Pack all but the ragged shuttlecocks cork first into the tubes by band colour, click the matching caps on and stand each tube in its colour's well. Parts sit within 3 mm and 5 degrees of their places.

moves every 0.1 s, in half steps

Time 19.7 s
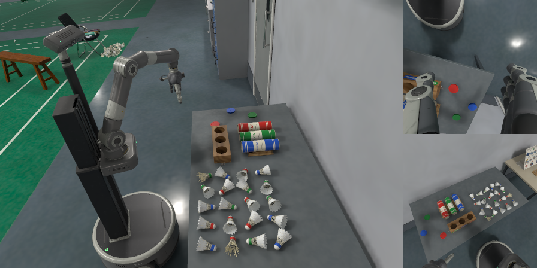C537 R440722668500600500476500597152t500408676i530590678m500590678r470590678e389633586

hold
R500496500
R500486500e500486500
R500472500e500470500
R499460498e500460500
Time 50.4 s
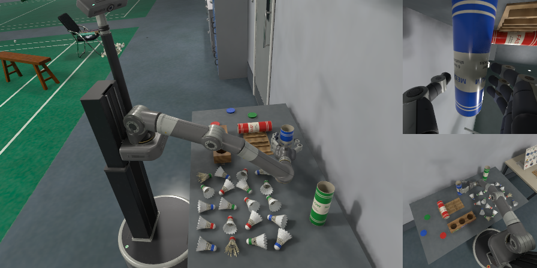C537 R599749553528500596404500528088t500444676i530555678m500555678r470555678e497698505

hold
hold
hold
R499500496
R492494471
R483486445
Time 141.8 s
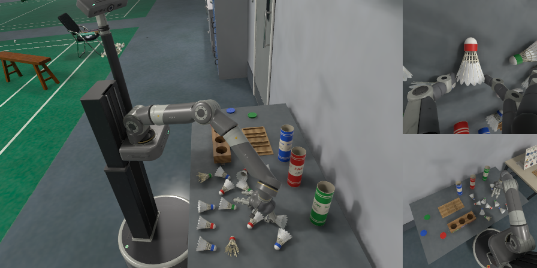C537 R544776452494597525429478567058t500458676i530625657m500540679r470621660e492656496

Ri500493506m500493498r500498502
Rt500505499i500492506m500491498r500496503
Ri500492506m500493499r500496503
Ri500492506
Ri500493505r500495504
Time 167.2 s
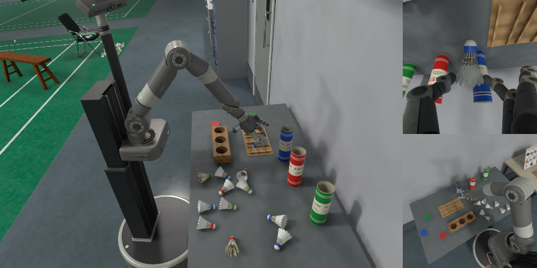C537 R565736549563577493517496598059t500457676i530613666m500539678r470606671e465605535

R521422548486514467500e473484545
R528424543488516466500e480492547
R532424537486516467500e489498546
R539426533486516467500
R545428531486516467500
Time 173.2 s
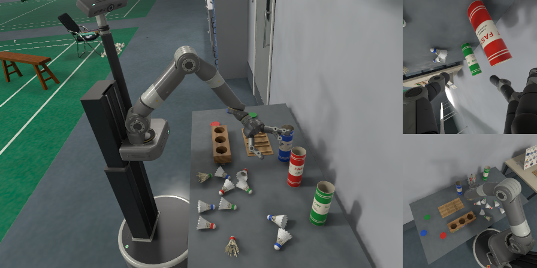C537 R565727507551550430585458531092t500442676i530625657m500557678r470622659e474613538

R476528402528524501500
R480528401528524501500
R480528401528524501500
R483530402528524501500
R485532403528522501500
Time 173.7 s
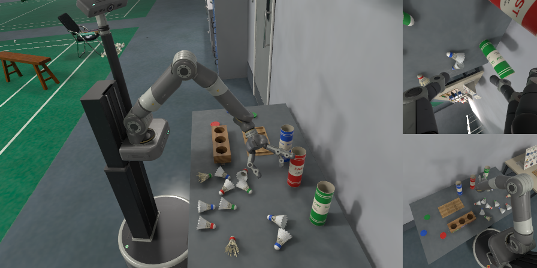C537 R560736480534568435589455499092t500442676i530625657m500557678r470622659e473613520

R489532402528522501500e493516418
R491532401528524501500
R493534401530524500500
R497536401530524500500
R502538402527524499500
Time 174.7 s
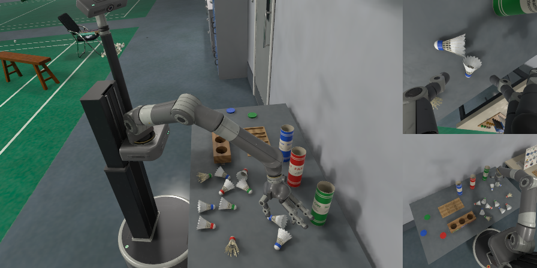C537 R563757430510595469576473441092t500442676i530625657m500557678r470622659e474643475

R530544470518516498500
R521532486512510498500
R511516496
R504502501499500498500
R500498500
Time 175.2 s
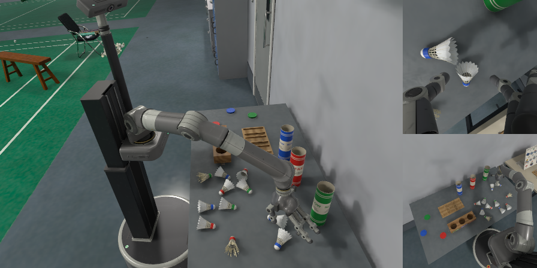C537 R568765426508597478570479432092t500442676i530625657m500557678r470622659e478656472

hold
hold
R501528502t500501500m500499500r500503497
R503554501t500509500m500491500
R503560501502502499500t500511500m500489500
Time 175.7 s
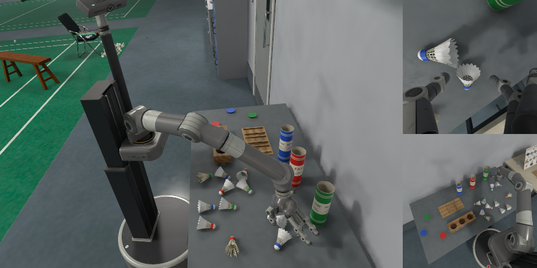C537 R568771426508597478570479432088t500443676i530625657m500555678r470621660e479660472

R502544499t500511500m500489500
R499522498t500511500m500488500
Rt500511500m500488500
R498500501t500512500m500488500
R498500501t500501499m500498499
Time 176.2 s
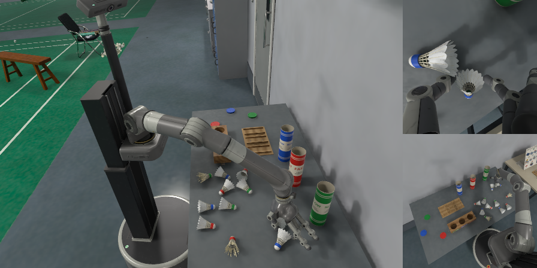C537 R568776426508597478570479431060t500457676i530625657m500540679r470621660e480664472

Rt500502499i500498502m500493498r500501499
Ri500494505r500498502
Rt500504499i500493506m500492498r500496503
Ri500493506m500493499r500496503
Ri500493506m500494499r500496503
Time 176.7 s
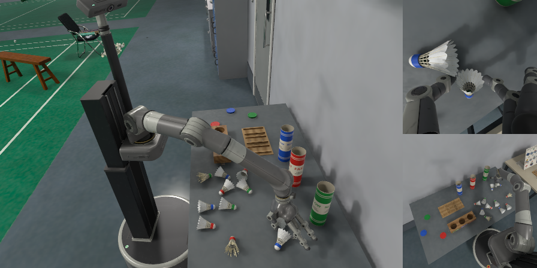C537 R568777426509597478570479431059t500457676i530618663m500539678r470617664e480664472

Ri500495504r500495504
R500494500
R501466502501500497500
R500436506502502493500r500500499e478446491
R505418528506506487500e467428490
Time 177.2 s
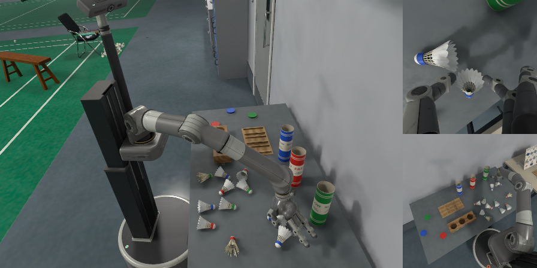C537 R568769426511597479569477431059t500457676i530613666m500539678r470612668e477658471

R511420556510510482500e465420495
R517428573512510479500r500495503
R517434579514510478500r500493505
R518436581514510480500
R518438581514510480500
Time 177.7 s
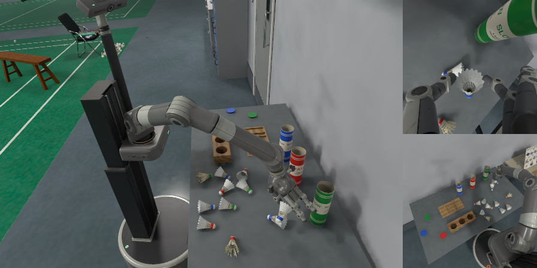C537 R573749445528595487557473422059t500457676i530613667m500539678r470607670e468637472

R518440583514512478500
R516442583514510478500e469450513
R517444585514510478500
R519446584514510478500
R520446588514510478500
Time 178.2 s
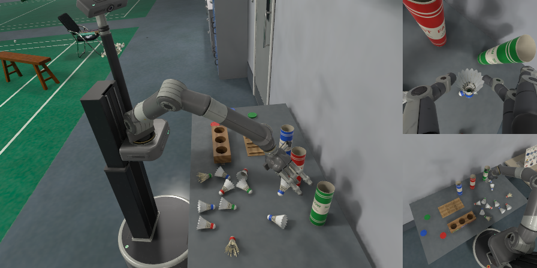C537 R578733469546588494542472414059t500457676i530613667m500539678r470606671e461622479

R520448588514510478500
R520448586514510478500
R518450587514510478500
R518452589514510478500
R520454588512510479500
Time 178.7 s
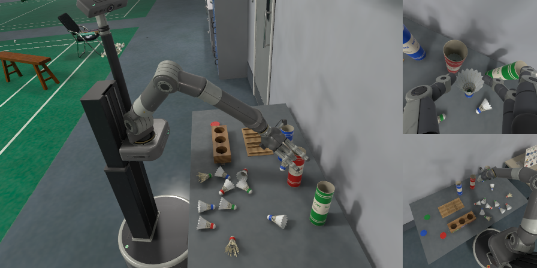C537 R583719493563577499527477407059t500457676i530613667m500539678r470606671e458609494

R519460578510508480500
R516466569509508482500
R513470561507508485500
R513470561508506487500
R514470563508506487500
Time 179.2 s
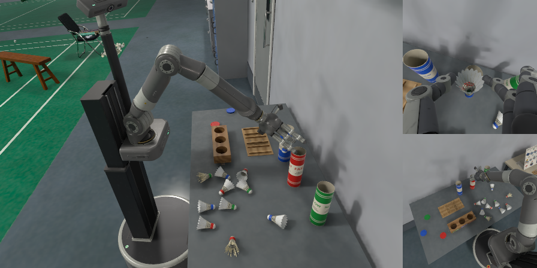C537 R588709513575566500517482403059t500457676i530613667m500539678r470606671e459602515

R514470563507508485500
R517468573509508482500e501490580
R518468581508508480500e499496570
R520470582510510480500e501500570
R521474590512512479500e503506575
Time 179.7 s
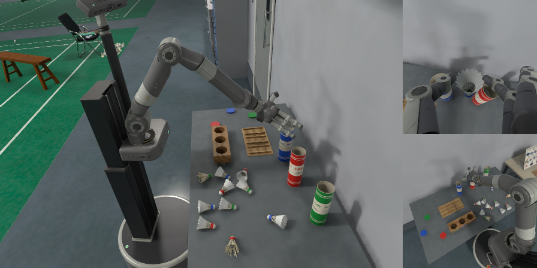C537 R593700533585553500507489401059t500457676i530613667m500539678r470606671e458600535

R521484596512512479500e507514580
R522496598510512480500
R518518574508510480500
R508542542507508483500
R503542516506504487500
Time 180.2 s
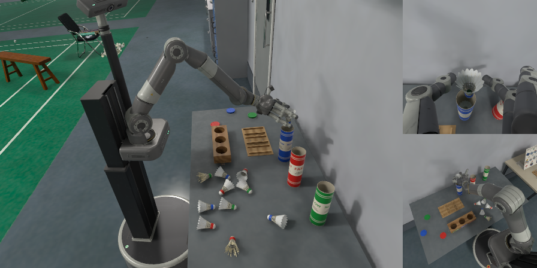C537 R597702555593538495496498400059t500457676i530613667m500539678r470606671e463606553

R502524506504502494500
R501508502
hold
R500500500
hold
R500500500
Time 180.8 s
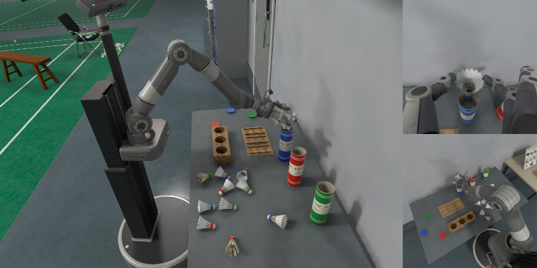C537 R598705556593535495495500400059t500457676i530613667m500539678r470606671e465609554

R500520500
R499546498499500498500
R499564498
R500570500
R500560500
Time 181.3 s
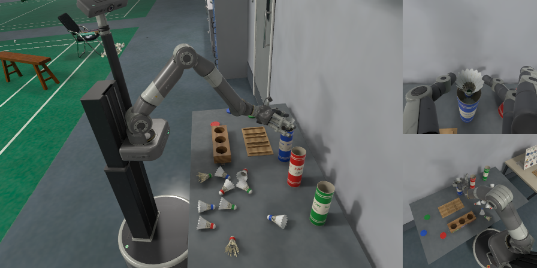C537 R598717555594535495495500400059t500457676i530613667m500539678r470606671e472615555

R498544501
R498528501
R500516500
hold
hold
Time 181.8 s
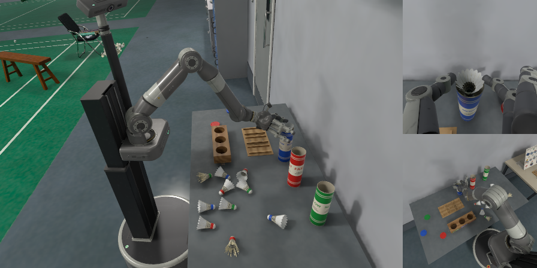C537 R598725556594535495495500400059t500457676i530613667m500539678r470606671e476620555

hold
Rt500503500m500496500
Rt500501500m500499500
Rt500499500m500501500
Rt500497500m500502500
Rt500496500m500503500
Rt500494500i500501499m500506500r500502499
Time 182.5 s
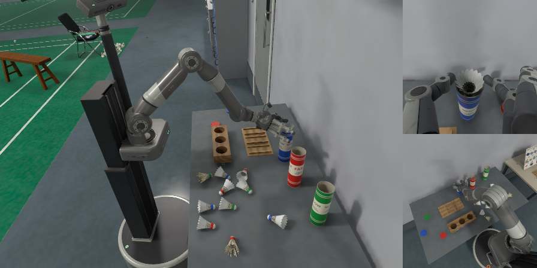C537 R598725556594535495495500400063t500455676i530613667m500541678r470606671e476620555

Rt500487500i500506495m500514500r500510493
Ri500508493m500513500r500514490
Rt500491500i500509493m500510500r500513490
Ri500506495r500510492
Ri500504496r500506495
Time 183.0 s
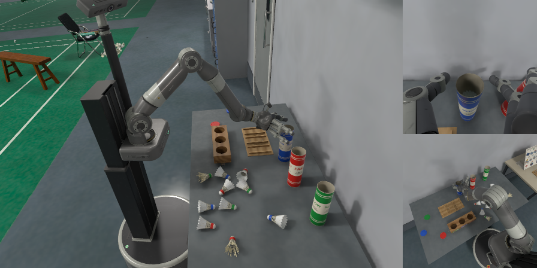C537 R598725556594535495495500400090t500443676i530622659m500556678r470620661e476620555

Ri500502498
Rr500502498
R499498498
hold
R500498500
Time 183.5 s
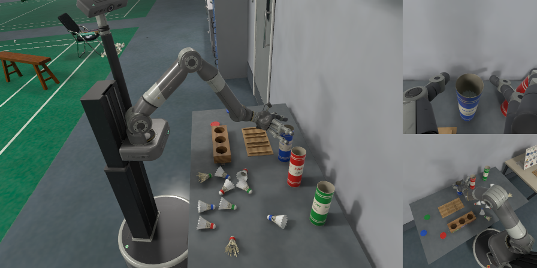C537 R598724555594535495495500400091t500442676i530625657m500556678r470624657e476620555

R498488501501500504500
R490462497503504514500e463462509
R472448493504510524500e439444513
R435466489504512530500
R409496481506514534500
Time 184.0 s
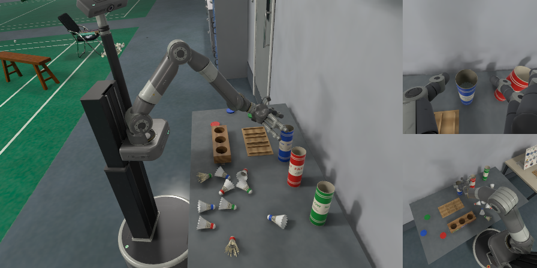C537 R588717553585552490488501401091t500442676i530624657m500556678r470624657e465609556

R401514477506516536500
R404522479506516534500
R417524480504512530500
R428526481504510528500
R432526481503512527500
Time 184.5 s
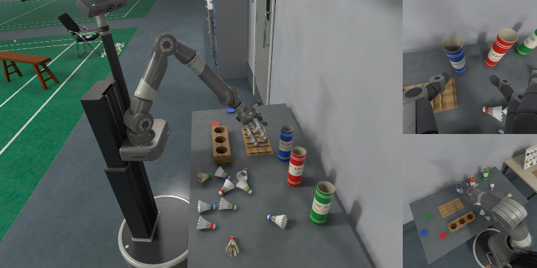C537 R564724547566574485476501403091t500442676i530624657m500556678r470624657e450602565

R426528483504512528500
R422530483504512528500e469524576
R416534477504514530500
R410540472506516534500
R407542475504516537500
